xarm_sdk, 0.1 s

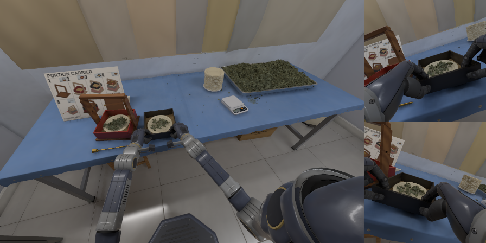R 572 -54 795, 46 37 -81, 88 -11 46, 2, tips 15 35 124, 24 52 126, 7 52 124, -10 41 58, -21 41 52. L 572 74 794, 47 -36 -80, -88 -11 -46, 2, tips 15 -37 124, 24 -54 125, 7 -53 125, -9 -40 58, -21 -40 52. Base. Head -12 47. Camera 111 -17 1382, 67 -14 -73, -21 -98 0
right.set_servo_cartesian([572.4, -54.2, 795.0, 150.5, -22.0, 95.0])
right.set_gripper_position(20)
right.move_thumb(15.1, 34.8, 123.8)
right.move_index(24.4, 52.5, 125.5)
right.move_middle(6.5, 51.7, 124.2)
right.move_ring(-9.8, 41.2, 57.7)
right.move_little(-21.4, 40.5, 52.5)
left.set_servo_cartesian([572.1, 74.1, 794.3, -150.1, -21.8, -95.0])
left.set_gripper_position(19)
left.move_thumb(15.3, -36.6, 123.9)
left.move_index(23.9, -54.3, 125.0)
left.move_middle(7.0, -53.1, 124.9)
left.move_ring(-9.5, -40.2, 57.6)
left.move_little(-21.3, -40.1, 52.4)
base.move(0.0, 0.0, 0.0)
head.move(-12.0, 46.9)

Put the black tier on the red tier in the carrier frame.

right.set_servo_cartesian([572.5, -53.9, 805.0, 150.0, -22.0, 95.2])
right.set_gripper_position(0)
right.move_thumb(17.1, 54.9, 115.9)
right.move_index(20.7, 39.6, 120.7)
right.move_middle(5.8, 45.4, 120.9)
right.move_ring(-9.8, 42.1, 55.9)
right.move_little(-21.3, 41.0, 51.5)
left.set_servo_cartesian([572.1, 74.2, 804.8, -149.9, -21.8, -95.1])
left.set_gripper_position(0)
left.move_thumb(17.4, -57.9, 115.2)
left.move_index(21.1, -45.0, 121.5)
left.move_middle(5.4, -42.2, 118.9)
left.move_ring(-9.5, -40.7, 56.7)
left.move_little(-21.0, -40.5, 52.1)
base.move(0.1, 0.0, 0.0)
